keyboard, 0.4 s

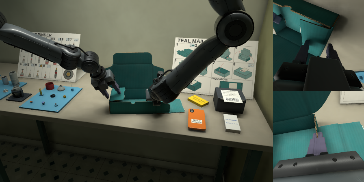R 81 507 892, -1 63 77, 100 0 1, 2. L -121 463 876, 34 87 36, -93 37 0, 50. Base. Camera 543, -1 46 89, 100 2 0

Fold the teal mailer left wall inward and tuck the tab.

R> x2 L> d4 f11 w4 i2 q1 j12 x12
